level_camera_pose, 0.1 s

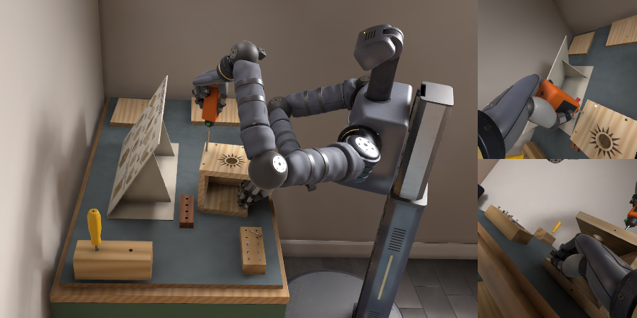R 104 1054 1341, -58 66 -49, -50 -75 -43, 0, tips 14 53 121, 22 57 126, 3 56 127, -12 51 122, -28 49 109. L -25 768 1421, -5 100 -2, 78 3 -63, 33, tips 29 -21 124, 22 -73 126, 5 -66 124, -10 -43 56, -22 -42 51. Base. Camera 1093, 4 55 83, 100 -8 0
R526764585442566451450425457000t500500500i500500500m500500500r500500500l500500500 L494692605495600498578503437033t500500500i500500500m500500500r500500500l500500500 B500500500

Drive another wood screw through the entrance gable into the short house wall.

R525766585444567452449426457000t502498501i499494498m501492497r500498499 L494687605496600497577501436020t490468490i499519495m500512496l501501501
